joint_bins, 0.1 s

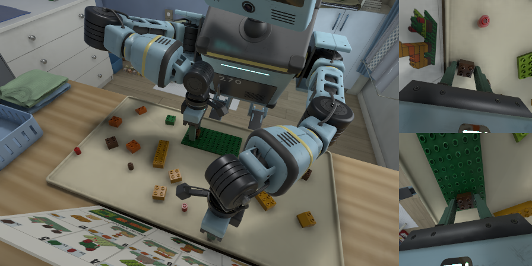R joints 148 31 -105 125 -77 78 -1, 406 -100 31, 0 -1 -100, 100 1 0, 43. L joints 129 1 -88 42 91 -93 -56, 677 52 23, -1 -1 -100, -99 11 0, 41. Torso joints 241. Base. Camera 888 47 552, -67 -18 -72, -32 94 6

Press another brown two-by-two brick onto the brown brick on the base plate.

128 128 128 128 128 128 128 99 128 128 128 128 128 128 128 2 128 128 128 128
